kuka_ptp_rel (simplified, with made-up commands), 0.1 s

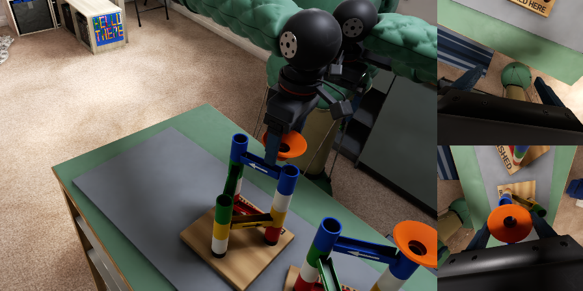R joints 112 -1 -93 66 -68 96 -23, 803 254 320, 0 0 -100, 100 0 0, 81. L joints 113 59 -87 128 -67 100 -108, 555 239 277, 0 0 -100, 0 -100 0, 110. Torso joints 516. Camera 1280 435 742, -62 -43 -66, -61 79 6

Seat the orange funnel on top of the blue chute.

R: PTP_REL {A1 -0.22, A2 -0.46, A3 -0.07, A4 -0.16, A5 -0.12, A6 -0.27, A7 0.24}
R: GRIP(71.6)
L: PTP_REL {A1 0.01, A2 -0.07, A3 0.00, A4 -0.01, A5 0.00, A6 0.00, A7 0.05}
